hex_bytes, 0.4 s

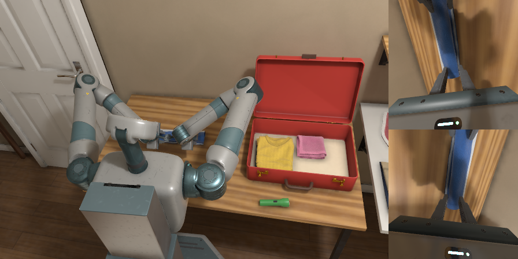R -142 1239 1135, 12 78 61, 13 -62 77, 35. L -310 1240 1159, 11 78 62, -15 63 -77, 35. Base. Camera 2050, -8 72 69, 99 11 0

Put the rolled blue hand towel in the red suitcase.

80289E76FB068017FD9EA8037617704F97FA8099F8800800800
